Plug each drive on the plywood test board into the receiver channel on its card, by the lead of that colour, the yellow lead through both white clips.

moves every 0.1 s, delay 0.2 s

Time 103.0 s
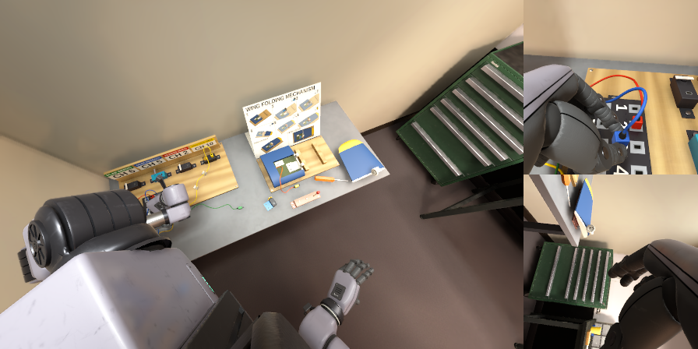C569 R586665222586551497514482598096t515488623i526605624m505606625r484606622l460602603e508632125 L390693300466581548573491567001t515465624i521443626m505455563r488457556l472460551e379616243 E546569

hold
hold
hold
hold
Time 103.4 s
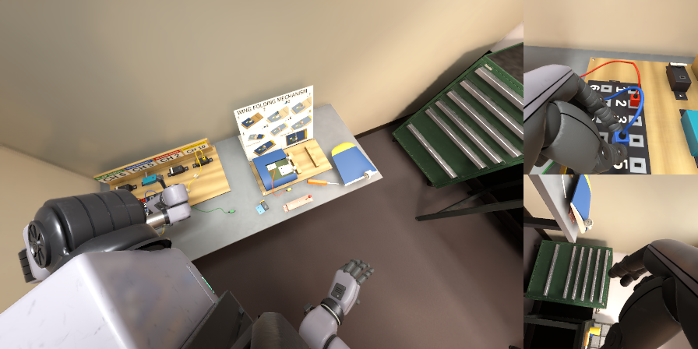C569 R578667222586551497513483598096t515488623i526605624m505606625r484606622l460602603e501634126 L383695300466581547573492568001t515465624i521443626m505455564r488457556l472460551e371618243 E546569

hold
L499502502501502500500
L499506506503505500500
L497511510506508500500
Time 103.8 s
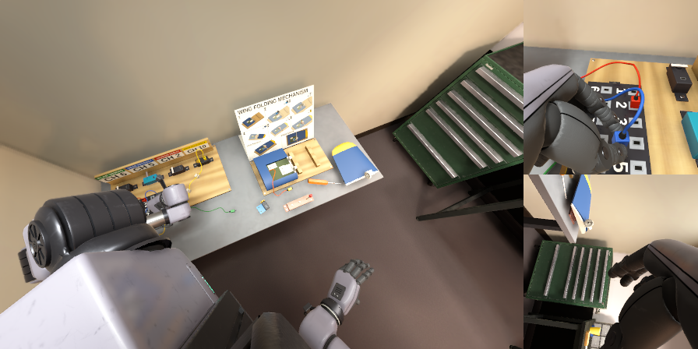C569 R579667222586551497513483598096t515488623i526605624m505606625r484606622l460602603e501634126 L383695301466581548574491567001t515465624i521443626m505455564r488457556l472460551e372618243 E546569

L497514513508510500500
L497515512508510500500t501491497
L498515509506508500500t502489496i499510496m500500499
L499512505t502487496i499512496
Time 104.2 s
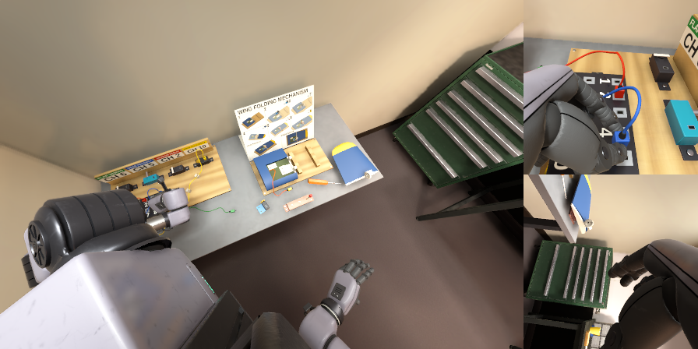C569 R579667222586551497513483598096t515488623i526605624m505606625r484606622l460602603e501634126 L382701306473575560582485555000t515465624i521443626m505455564r488457556l472460551e374620240 E546569

L500508502t502490497i499510496
Lt502492498i499509497
Lt502493498i499508497
hold
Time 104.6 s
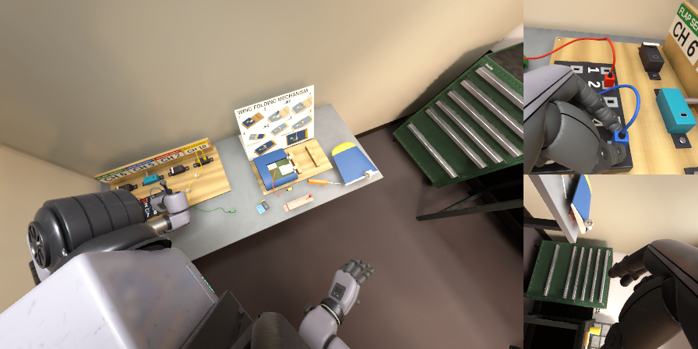C569 R579667222586551497513483598096t515488623i526605624m505606625r484606622l460602603e501634126 L382704307475574562583484553000t515464624i521443626m505455563r488457556l472460551e376622238 E546569

hold
Lm500500501
hold
L500502501500498500500
L500503501499496501500
L501504501499496501500
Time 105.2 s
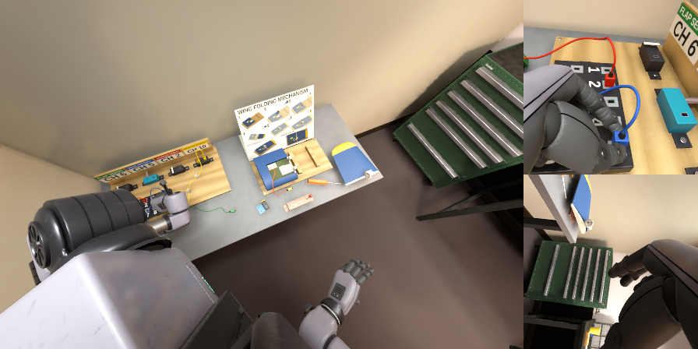C569 R579667222586551497513483598096t515488623i526605624m505606625r484606622l460602603e501634126 L382704307474574562583484554000t515464624i521443626m505455564r488457556l472460551e376622239 E546569

L501505500
L500506499
L501506500500500501500
L501506500t502491497i499509497
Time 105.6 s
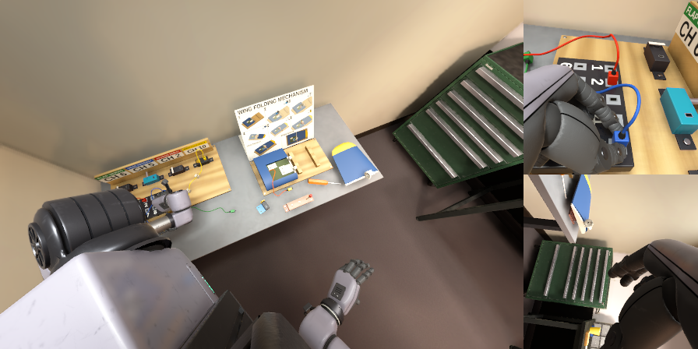C569 R579667222586551497513483598096t515488623i526605624m505606625r484606622l460602603e501634126 L382706307471574560581485557000t515464624i521443626m505455564r488457556l472460551e378625239 E546569

L501507499t502489497i499510497m500500499
L501507499499500501500t502488496i499512495
L501507499t502487495i499514494
L501508499t502485495i499516493
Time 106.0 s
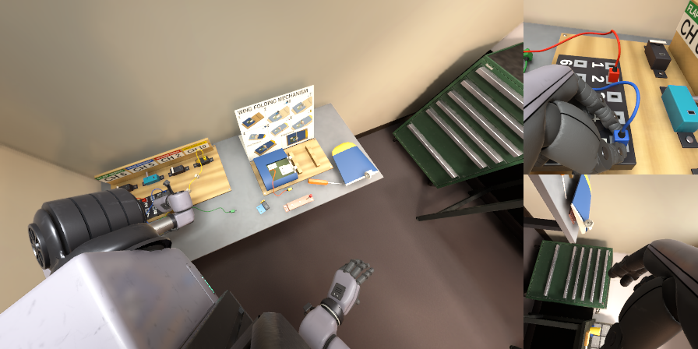C569 R579667222586551497513483598096t515488623i526605624m505606625r484606622l460602603e501634126 L382707307470574560581487557000t516464624i521443626m505455563r488457556l472460551e380627239 E546569

L501510499499500500500t501484495i499518493
hold
hold
Li499518492
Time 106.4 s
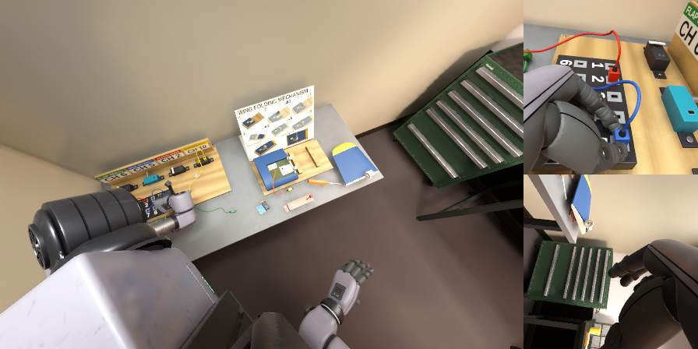C569 R579667222586551497513482598096t515488623i526605624m505606625r484606622l460602603e501634126 L382708307469573561582488556000t517463624i521443626m505455563r488457556l472460551e381628238 E546569

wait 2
L501507500
L500504500499500498500
L500501500
L500498500499500498500
L500498500
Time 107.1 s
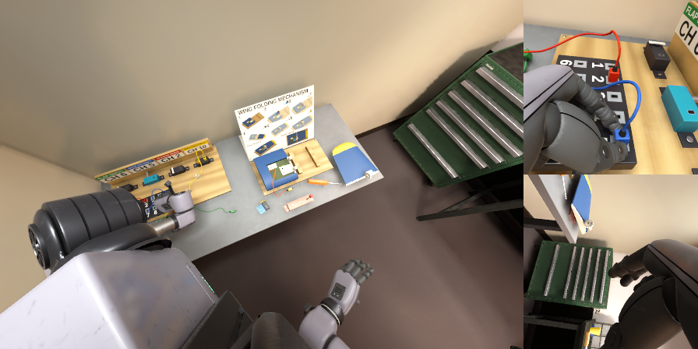C569 R579667222586551497513483598096t515488623i526605624m505606625r484606622l460602603e501634126 L382707307470574561582487556000t516463624i521443626m505455563r488457556l472460551e380627238 E546569

hold
hold
Lt502490497i499512496
Lt501497499i500504499
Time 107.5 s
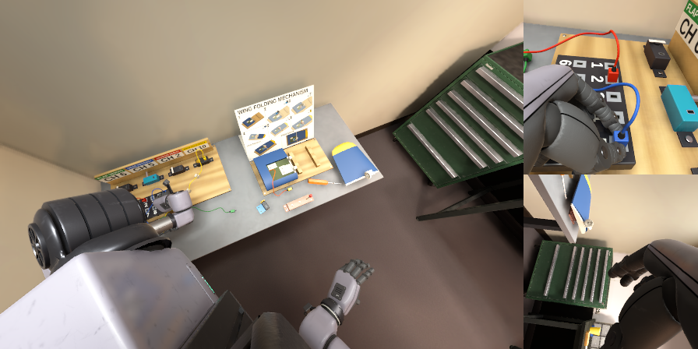C569 R579667222586551497513483598096t515488623i526605624m505606625r484606622l460602603e501634126 L382707307471575560581486556000t514464624i521442626m505455563r488457556l472460551e379626239 E546569

Lt500501500i500499500
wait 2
Lt500501500i500499500
Lt500503500i500497500
Lt501507500i501493500m500501503r500501503l500501502
Lt501508500i501493500m500501507r500501505l500501504
Lm500501509r500501505l500501504
Lt500503500r500501505l500501505
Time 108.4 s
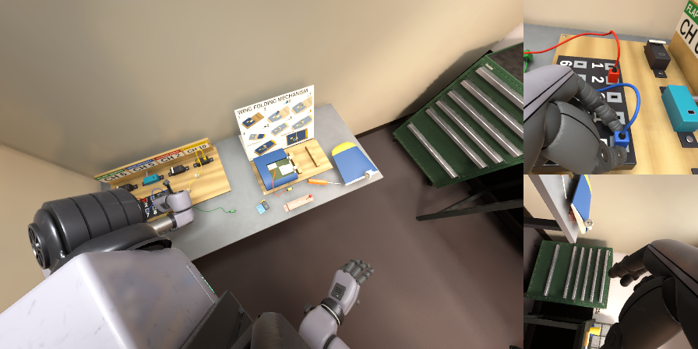C569 R579667222586551497513483598096t515488623i526605624m505606625r484606622l460602603e501634126 L382707307471575560581486556010t515471624i522435626m505456566r488458559l472460553e379626239 E546569

Lm500500505r500501505
Lr500501504l500501503
L500499500l500501502
L501497499r500501501
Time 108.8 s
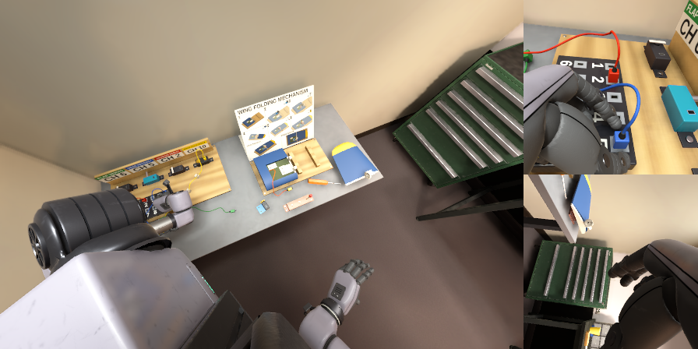C569 R579667222586551497513483598096t515488623i526605624m505606625r484606622l460602603e501634126 L382707307471575560581486556014t515474624i522433626m505457574r489459565l473461558e379626239 E546569

L503491497500499499500
L507485495499498498500
L515477498497494495500
L525474503494490491500
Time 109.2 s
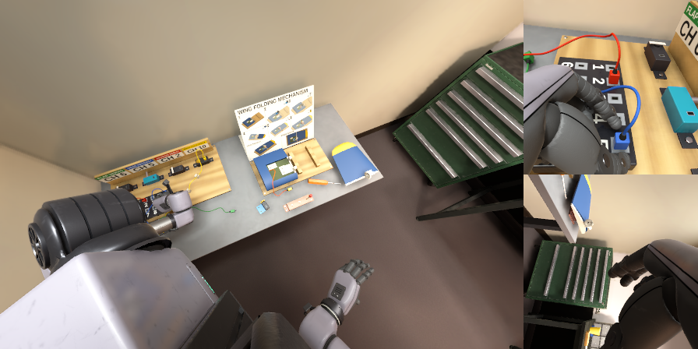C569 R579667222586551497513483598096t515488623i526605624m505606625r484606622l460602603e501634126 L383703306471575559580485558014t515474624i522433626m505457574r489460566l473462559e378624239 E546569

L535475510491485486500
L542482515489482484500
L547488517486480484500
L550493515483480484500
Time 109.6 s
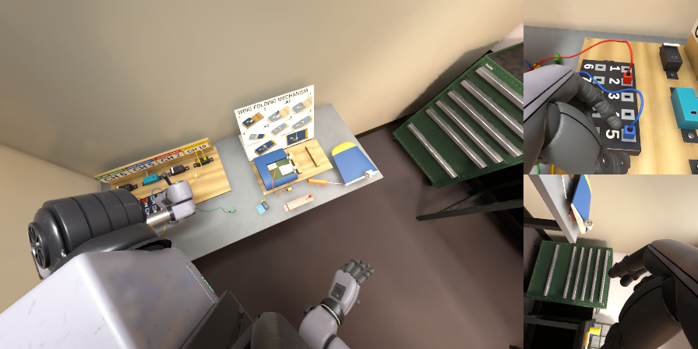C569 R579667222586551497513483598096t515488623i526605624m505606625r484606622l460602603e501634126 L394695307474584548568480571014t515474624i522433626m505457574r489460566l473462559e372621254 E546569

L551496509482482484500
L551497504482484483500
L552498498484486481500
L551499495486488479500
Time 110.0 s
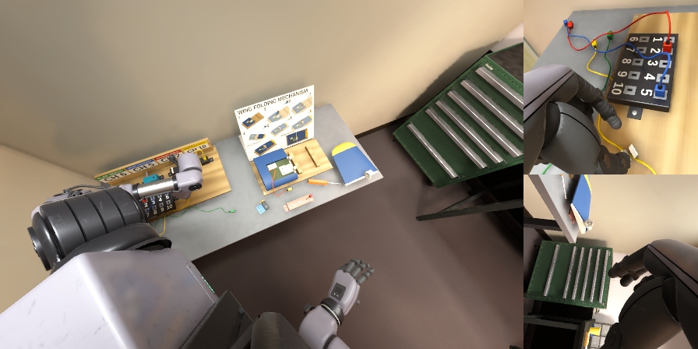C569 R579667222586551497513483598096t515488623i526605624m505606625r484606622l460602603e501634126 L417693311487597520541487590014t515474624i522433626m505457574r489460566l473462559e374618280 E546569

L551502491488489478500
L552504491489490478500
L553507491490490478500
L552511492491490479500
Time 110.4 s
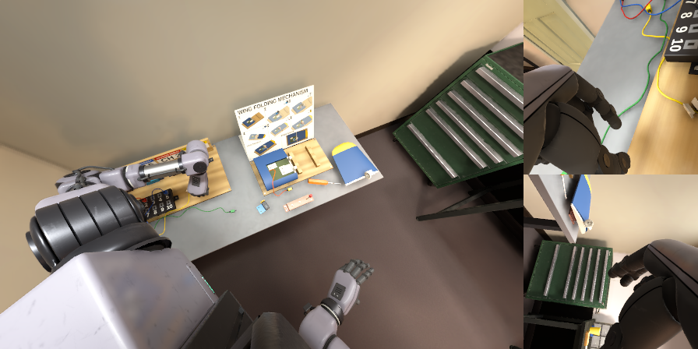C569 R579667222586551497513483598096t515488623i526605624m505606625r484606622l460602603e501634126 L436693308510599504525493597014t515474624i522433626m505457574r489460566l473462559e378619287 E546569

L552514491491489479500
L550515492492490480500
L548515493492491482500
L543513494493493484500
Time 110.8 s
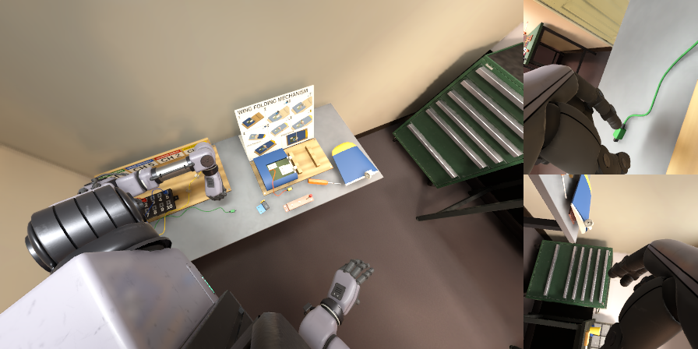C569 R579667222586551497514483598096t515488623i526605624m505606625r484606622l460602603e501634126 L458697304539592495510501599014t515474624i522433626m505457574r489460566l473462559e387631281 E546569

L531509495495495488500
L521506496497496492500
L509503498
hold
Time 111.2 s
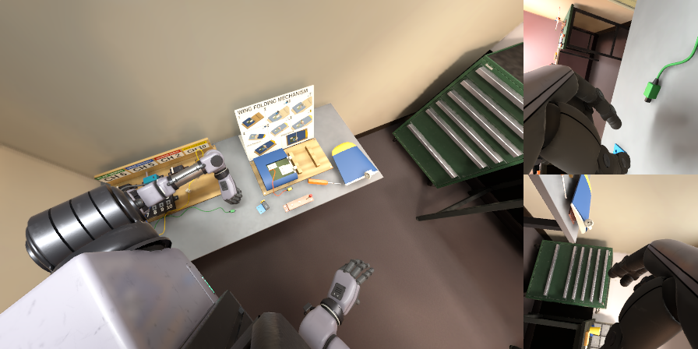C569 R579667222586551497513483598096t515488623i526605624m505606625r484606622l460602603e501634126 L475702301558581492502509600014t515474624i522433626m505457574r489460566l473462559e396638277 E546569

L500500501500500500500
hold
B500500501
B498497510
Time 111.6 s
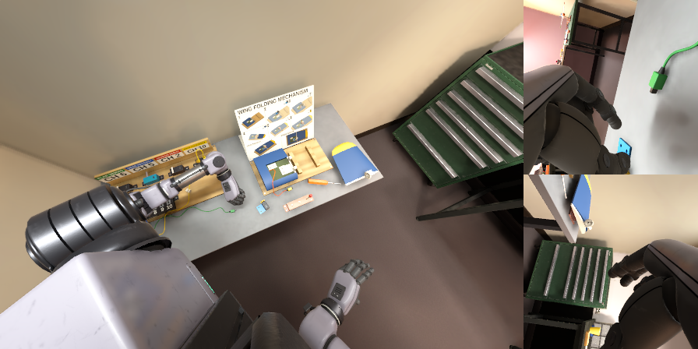C569 R579667222586551497513483598096t515488623i526605624m505606625r484606622l460602603e501634126 L476702301558581492501509600014t515474624i522433626m505457574r489460566l473462559e397639277 E546569

B496492526
B493487544
B491483558
B490481565
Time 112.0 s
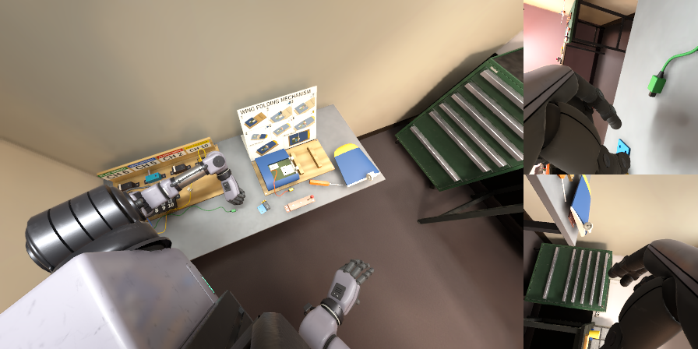C569 R579667224586551500511483598096t515488623i526605624m505606625r484606622l460602603e506634125 L474702300558581494498509600014t515474624i522433626m505457574r489460566l473462559e394639271 E546569

B490480565
B491482560
B494486545
L500500501 B496492528
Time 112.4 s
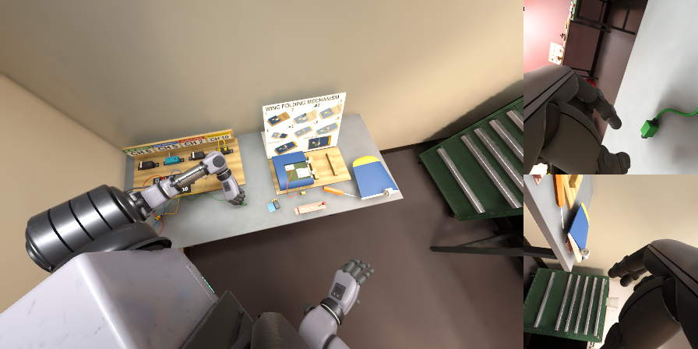C569 R580667221586551501509483598096t515488623i526605624m505606625r484606622l460602603e508634122 L473702296559581494497509600014t515474624i522433626m505457574r489460566l473462559e395639265 E546569

hold
hold
hold
hold
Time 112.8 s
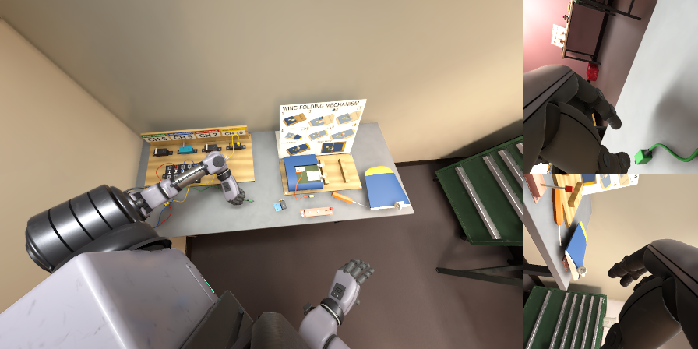C569 R580667218586551497514483597096t515488623i526605624m505606625r484606622l460602603e501634123 L477703298558581491502509600014t515474624i522433626m505457574r489460566l473462559e398639274 E546569

hold
hold
L503503500500500499500
L506506499500500498500
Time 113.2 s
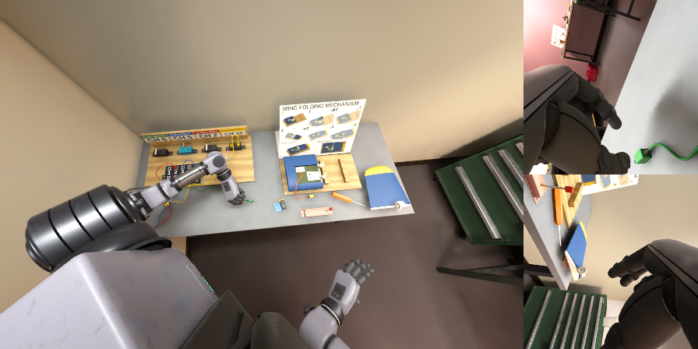C569 R580667218586551497514483597096t515488623i526605624m505606625r484606622l460602603e501634123 L478703298558581491502509600014t515474624i522433626m505457574r489460566l473462559e398639274 E546569

L510512499500500496500
L513516499499500495500
L515520499499499494500
L514520499500499495500
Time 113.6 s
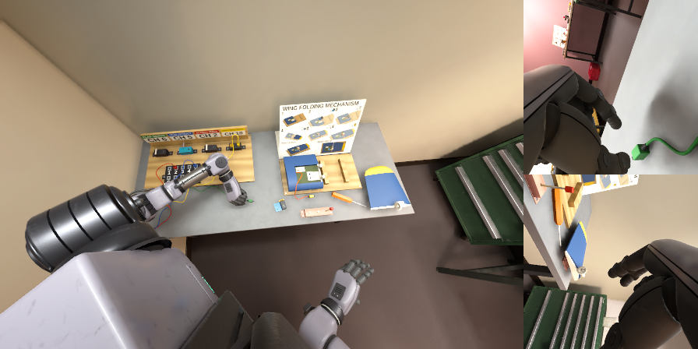C569 R580667218586551497514483597096t515488623i526605624m505606625r484606622l460602603e501634123 L482708298563577491502510599014t515474624i522433626m505457574r489460566l473462559e403643272 E546569

L509517499500500497500
L505512499
L502507500
hold
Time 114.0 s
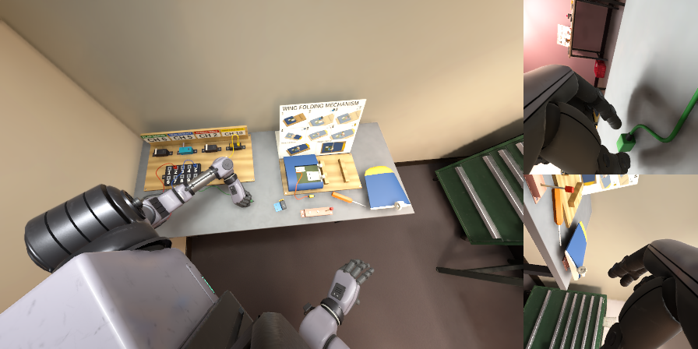C569 R580667218586551497514483597096t515488623i526605624m505606625r484606622l460602603e501634123 L486714297566574491503510599014t515474624i522433626m505457574r489460566l473462559e410646271 E546569

L500501500
L500501500
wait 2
Lt500497500i500505500
Lt500495500i499506500
Li499507499
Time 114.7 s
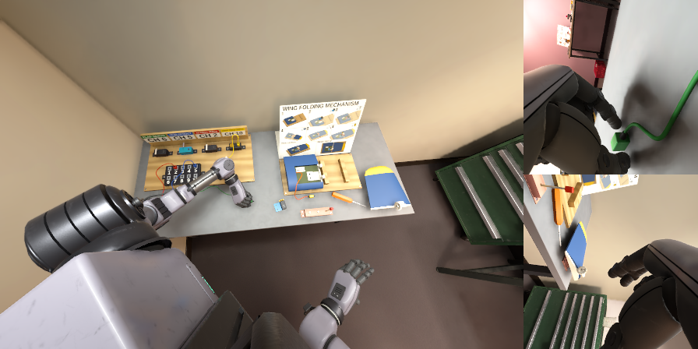C569 R580667218586551497514483597096t515488623i526605624m505606625r484606622l460602603e501634123 L486715297566575491503510599014t515474624i522433626m505457574r489460566l473462559e411646270 E546569

Lt500496500i499509499
Lt500496500i499508499
Lt500496500
Lt500496500i499507499
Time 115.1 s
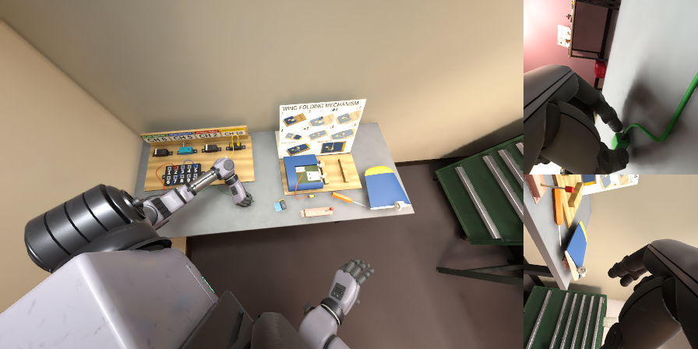C569 R580667218586551497514483597096t515488623i526605624m505606625r484606622l460602603e501634123 L486714297566574490503510599006t515469624i522439626m505457574r489460566l473462559e411646271 E546569

Lt500496500i499507499
Lt500499500i499508499
Lt500495498i499508497
Lt502488496i499514494m500500497r500500497l500500498
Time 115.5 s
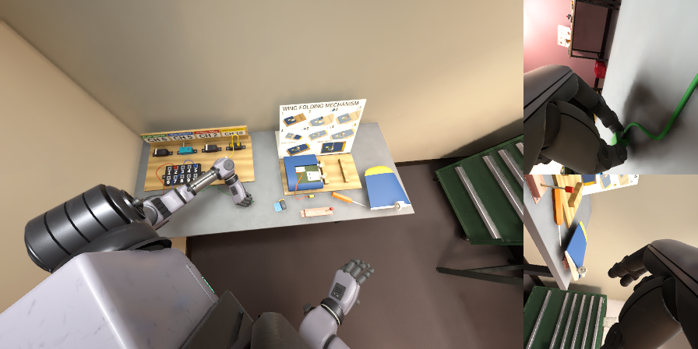C569 R580667218586551497514483597096t515488623i526605624m505606625r484606622l460602603e501634123 L486714297566574490503510599001t515466625i521442627m505457574r489460566l473462559e411646270 E546569

Lt502482493i498518491
Lt503483494m500500497r500500497l500500497
Lt504483494m500500497r500500497
Lm500500497l500500498
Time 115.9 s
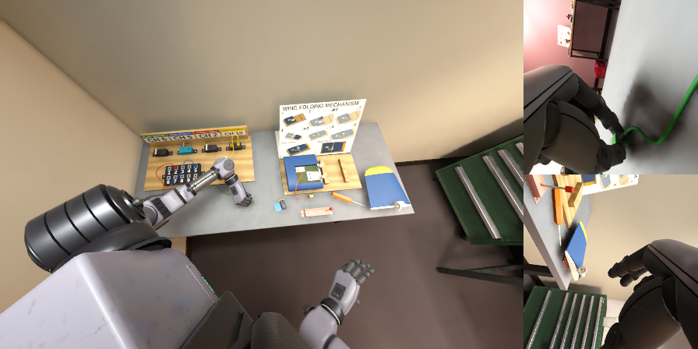C569 R580667218586551497514483597096t515488623i526605624m505606625r484606622l460602603e501634123 L486715297566574491503510599000t513464624i521444626m505457571r489460563l473462557e411646270 E546569

Lm500500497r500500497l500500498
hold
L500499501m500500497r500499497l500499498
L499495501
L496488501502501501500t506486496i499515494m500500497r500499498l500499498
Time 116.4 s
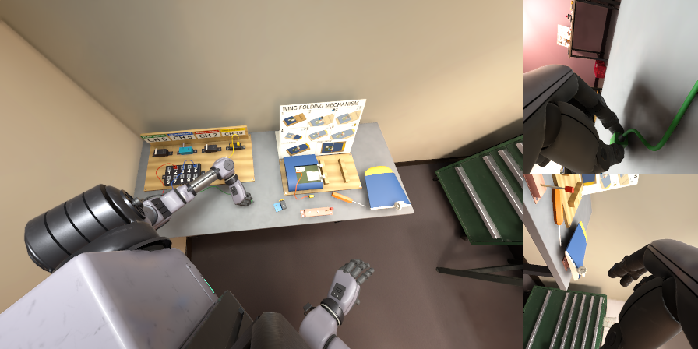C569 R580667218586551497514483597096t515488623i526605624m505606625r484606622l460602603e501634122 L486714297566574491503510599000t513464624i521444626m505457568r489460559l473462554e411646271 E546569

L489481503504502504500t505491498i499510497m500500497r500499498l500499498
L478479506508504509500t505493498i499508497m500499498r500499499
L467479509513506514500r500498499l500499499
L459481511516507517500
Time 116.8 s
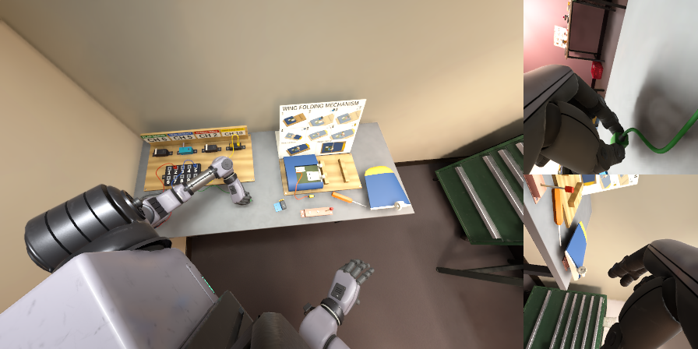C569 R580667218586551497514483597096t515488623i526605624m505606625r484606622l460602603e502634122 L483709298563577493504506600000t514465624i521444626m505456564r488459557l472461552e404643271 E546569

L455483512518508519500t502490497i499510496
L452485512519509520500t502488496i499512495
L452486512519509520500t503486496i499514495
L452485512519508520500t504484495i499515494
